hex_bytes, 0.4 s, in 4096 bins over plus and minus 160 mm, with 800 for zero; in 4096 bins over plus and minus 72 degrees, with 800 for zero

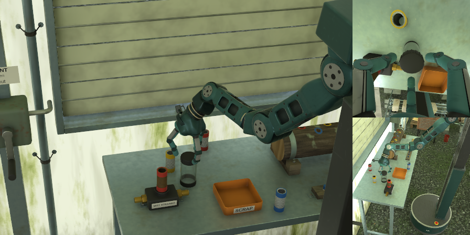R 70 1131 1577, 0 100 0, 100 0 -10, 67, tips 0 -42 152, 36 21 152, -36 21 152. Base. Camera 1254, 1 53 85, 100 -2 0

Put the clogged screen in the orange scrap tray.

68B70069F8B88C372E89680080E80280080080080D7FE801800800800
